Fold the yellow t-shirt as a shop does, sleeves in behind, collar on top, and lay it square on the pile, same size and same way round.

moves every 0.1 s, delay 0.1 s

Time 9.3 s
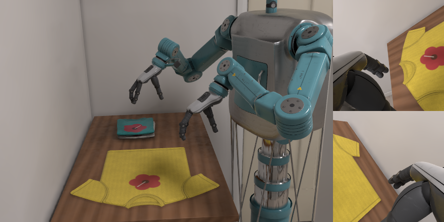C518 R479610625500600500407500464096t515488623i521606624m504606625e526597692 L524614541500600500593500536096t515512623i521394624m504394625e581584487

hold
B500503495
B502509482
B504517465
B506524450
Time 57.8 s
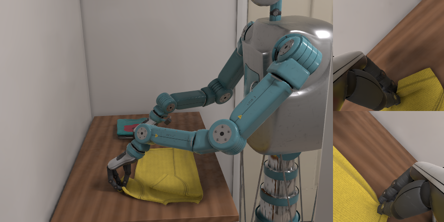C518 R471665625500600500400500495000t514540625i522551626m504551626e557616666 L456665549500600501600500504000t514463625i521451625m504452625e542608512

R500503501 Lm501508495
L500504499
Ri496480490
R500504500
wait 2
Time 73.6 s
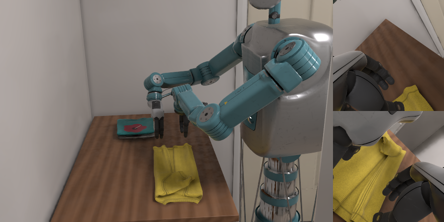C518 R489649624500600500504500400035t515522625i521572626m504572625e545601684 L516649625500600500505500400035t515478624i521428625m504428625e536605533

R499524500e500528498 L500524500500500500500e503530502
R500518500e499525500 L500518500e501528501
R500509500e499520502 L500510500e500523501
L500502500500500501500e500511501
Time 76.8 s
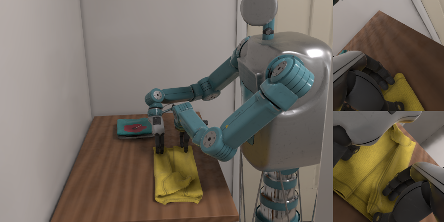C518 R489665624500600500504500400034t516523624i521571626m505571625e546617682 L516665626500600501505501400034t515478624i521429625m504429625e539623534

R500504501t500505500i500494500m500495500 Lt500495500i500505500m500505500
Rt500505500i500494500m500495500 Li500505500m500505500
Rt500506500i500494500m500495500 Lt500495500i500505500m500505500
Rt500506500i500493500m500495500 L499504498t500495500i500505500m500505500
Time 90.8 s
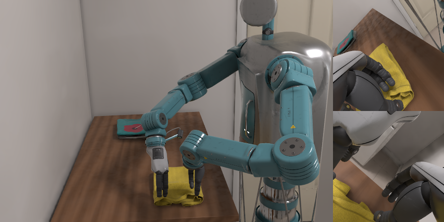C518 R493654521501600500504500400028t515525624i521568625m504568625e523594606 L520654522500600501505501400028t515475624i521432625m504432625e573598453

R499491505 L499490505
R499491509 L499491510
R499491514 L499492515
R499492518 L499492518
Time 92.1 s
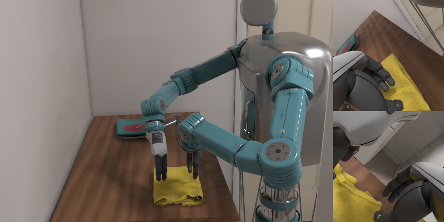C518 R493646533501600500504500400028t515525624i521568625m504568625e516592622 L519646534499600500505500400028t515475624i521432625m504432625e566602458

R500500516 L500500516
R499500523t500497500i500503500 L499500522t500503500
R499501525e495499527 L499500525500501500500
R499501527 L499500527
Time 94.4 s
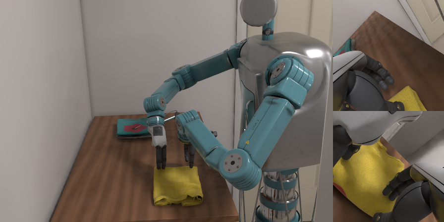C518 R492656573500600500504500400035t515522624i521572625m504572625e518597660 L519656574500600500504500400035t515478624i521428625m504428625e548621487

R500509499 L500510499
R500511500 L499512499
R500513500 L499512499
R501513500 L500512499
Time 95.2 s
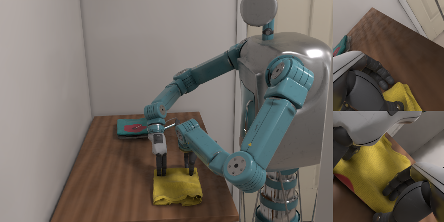C518 R492664572499600499504499400034t515522624i521570625m504571624e519601659 L518664573499600501504501400035t515478624i521428625m504428625e551623486

R500504501i500502501 L500504499
R500503501
Ri500503501m500502502 L500503499
Rm500503502 L500502499t500501501
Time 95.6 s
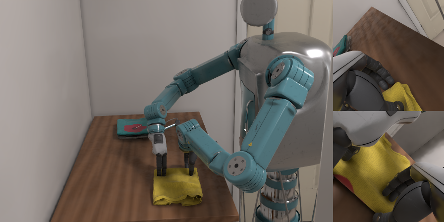C518 R492664572499600499504499400034t515522624i521570625m504571625e519601659 L518664573499600500504500400035t515477624i521428625m504428625e551623486

hold
Ri500504501 Lt501502501
R500503501
Rm500503501
hold
Ri500503500m500503501 Lt501502500
hold
Rt500505500i500495500m500495500 Lt500495500i500503500m500504500
Lt500496500
Ri500495500m500495500 Lt500496500i500503500m500504500
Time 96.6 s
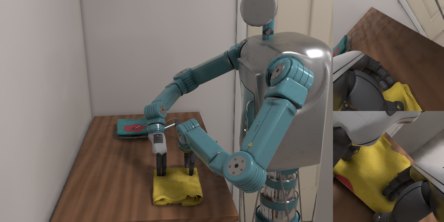C518 R492663572499600499504499400029t515525624i521569626m504568625e519601659 L518664573499600500504500400031t515476624i521430625m504431625e551623486

Rt500504500i500494500m500495500 Lt500495500i500503501m500504501
Rt500504500i500494500m500495500 Li500503500m500504500
Rt500504500i500494500m500495500 Lt500495500i500504500m500505500
Rt500504500i500493499m500495500 Lt501494500i500505500m500506500
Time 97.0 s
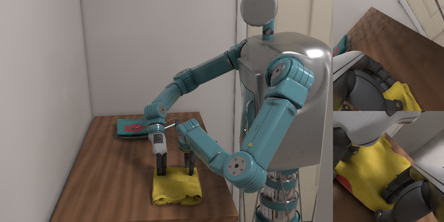C518 R492663572499600499504499400022t515528624i521564626m504564626e519601659 L518664573499600500504500400026t514474625i521433625m504435625e551623486

Rt500505500i500492499m500494500 L499502501t501494500
Rt500505500m500494500 Lt501499499i500505500m500505500
R500503502t500506500i500494500m500494500 Li500505500m500506500
Rt500506500i500494500m500494500 L500503500i500505500m500506500
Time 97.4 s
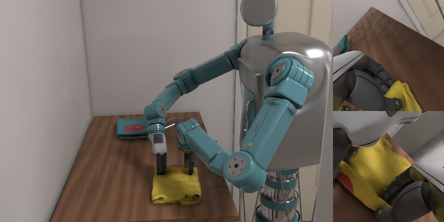C518 R492663572499600499504499400013t516531625i521558626m504560626e519601659 L518664573499600500504500400018t515472625i521438625m504440626e550623486

Rt500507499i500493499m500493499 Li500505500m500506500
Rt499503499i500491499m500498499 Li500506500m500506499
Rt500510497i499492497m500495497 Li500506500m500507499
Rt501521493i498487494m500492496 Li500506499m500507499
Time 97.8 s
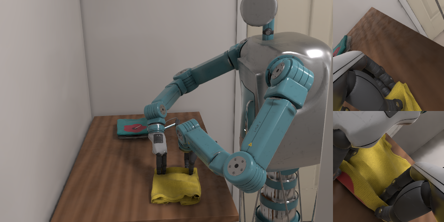C518 R492663572499600499504499400009t515531625i522554627m504557626e519601659 L518664573499600500504500400014t515474624i521444626m504446626e551623486

Rt503531488i498482491m501489495 L500503500t500499500i500507499m500507499
Rt503531486i499482491m501490495 Li500507499
Rt504530487 Lm501503498
Lt501486498i499507497m501506497
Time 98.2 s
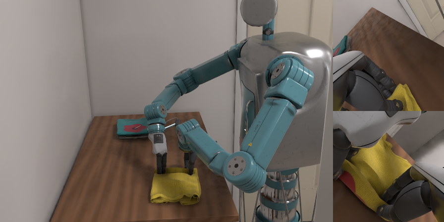C518 R492663572500600500504500400003t515535625i519552625m505554625e519601659 L518664573499600500504500400011t514475624i522450626m503450627e551623486

R499504502m500491496 Lt503476493i498513494m501510495
Rt504530487 Lt504468489i498517491m501512494
R499503501 Li498517492m501512494
Lt504471489
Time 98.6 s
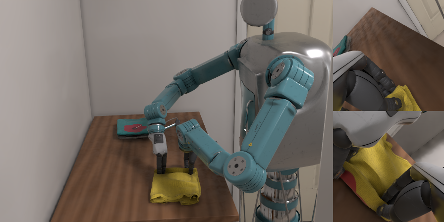C518 R492664572500600499505499400003t515535625i519552625m504554625e519601659 L518664573499600500504500400004t514470624i520452625m504451626e551623486

Lt504471489i499518491m501512493
Lt504470489i498518491
L500504499
R499504501 Li498518491
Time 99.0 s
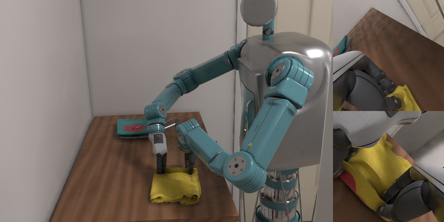C518 R492664572500600500505500400003t515535625i519552625m504554625e519601659 L518664573499600500504501400004t514470624i521452625m504451626e551623486

L500503499
hold
R499503502 Lt504470488
Lt504469488i497519490
hold
R499504501
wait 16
Ri500481492
hold
Ri500481491
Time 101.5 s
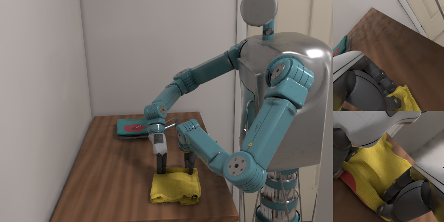C518 R492664572500600499504499400003t516535625i521552626m504554625e519601658 L518664573499600500504500400003t514470624i521453625m504451626e551623486

Rm501490496
hold
Ri499481491
Rt504531486
hold
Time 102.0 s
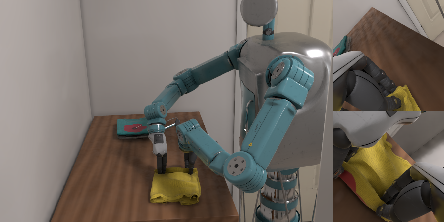C518 R492664572499600499504499400002t516535625i521551625m505553625e519601658 L518664573499600500504500400003t514470624i521453625m504451626e551623486

hold
R500498502 L500497499
R500492502502500500500 L500491498
R499486501 L499486499501500499500
R499482500 L499483500
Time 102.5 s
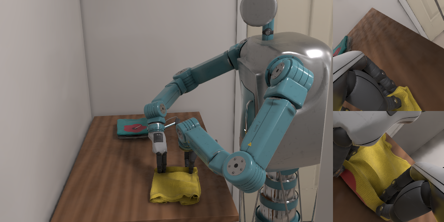C518 R492662572500600501504501400002t516535625i522551625m505553625e519600659 L518662573499600500504500400003t514470624i521453625m504451626e550622486

R499480500501500499500 L500480500502500500500
R499479500 L500478500
R500477499502500500500 L500476499502500499500
R500475500 L500476500502500499500
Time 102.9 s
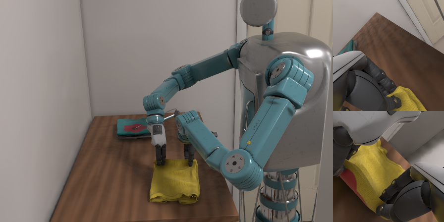C518 R491652572500600502504502400002t516535625i522551625m505553625e517595660 L518653573500600503504503400003t514470624i521453625m504451626e547620485

R500473500503500500500 L500474500503500500500
R500473501503500500500e494481499 L501473500503500500500
R500472500503500500500 L500471501504500500500
R500471501503500500500 L500471501504500500500
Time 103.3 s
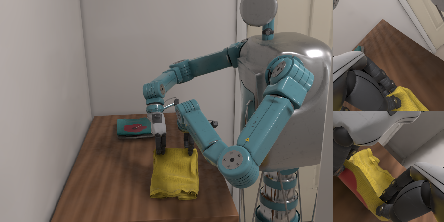C518 R491641573500600506504506400002t516535625i522551625m505553625e514587660 L518641573500600507504507400003t514469624i521453625m504451626e545616484

R500471501503500500500 L500471501503500500500
R500471501503500500500 L500471501503500500500
R500471501503499500500 L499471502504500500500
R498471501503500500500 L499471502504500500500
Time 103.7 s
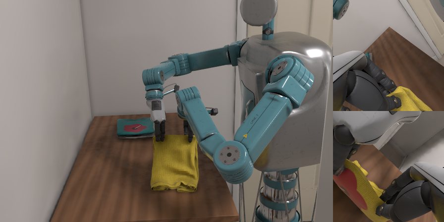C518 R491630573500599510504510401002t516535625i522551625m505553625e513582659 L518630573500599512504512401003t514469624i521452625m504451626e542613484

R497472502 L498472502503500500500
R496473502502500500500 L497473501503500500500
R496474502502500500500e497481496 L496474502503500500500
R495476502502500500500 L495475502503500500500
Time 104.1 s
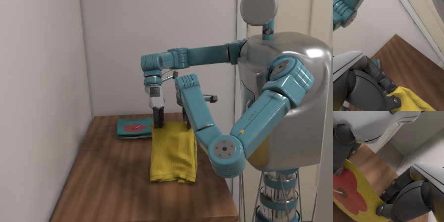C518 R490616574499599514504514401002t516535625i522551625m505553625e511573657 L517616575500598518504517402003t514469624i521452625m504451626e536608485

R495477503502500500500 L495477502503500500500
R495479502502499500500 L494478503
R495480502 L495480503502500500500
R495482502502500500500 L495482502502500500500
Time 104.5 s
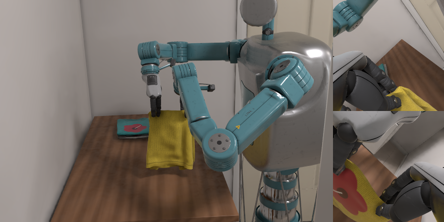C518 R488607575499599516504516401002t516535625i522551625m505552625e511568656 L515607576500598521504521402003t514469624i521452625m504451626e533605486

R495484502 L495485501502500500500
R497487502 L496487501502500500500
R498493501 L498492501
R499498500
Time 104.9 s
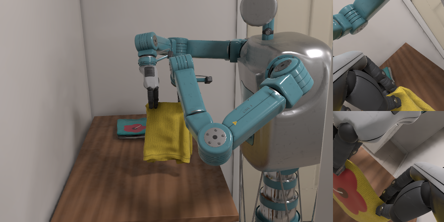C518 R487600576499598518504518402002t516535625i522551625m505552625e510565655 L513600576500597523504523403003t514469624i521452625m504451626e530602488

hold
R500500500
hold
hold
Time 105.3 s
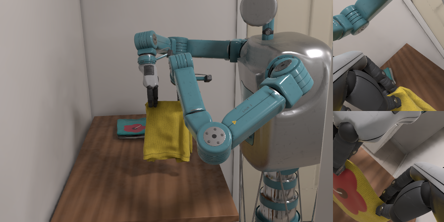C518 R486599576499598518504518402002t516535625i522551625m505552625e510564655 L513599577500597524504524403003t514469624i521452625m504451626e530602488

hold
hold
hold
hold
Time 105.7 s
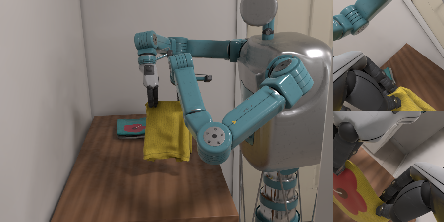C518 R486599576499598518504518402002t516535625i522551625m505552625e510564655 L513599577500597524504524403003t514469624i521452625m504451626e530602488

hold
hold
hold
hold
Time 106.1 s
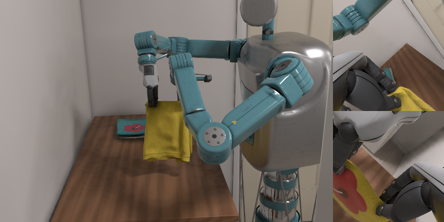C518 R486600576499598518504518402002t516535625i522551625m505552625e510564655 L513599577500597524504524403003t514469624i521452625m504451626e530602488

hold
hold
hold
hold
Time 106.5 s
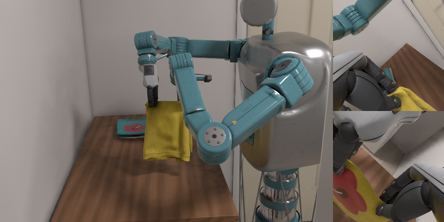C518 R486600576499598518504518402002t516535625i522551625m505552625e510564655 L513599577500597524504524403003t514469624i521452625m504451626e530602488

hold
hold
hold
hold
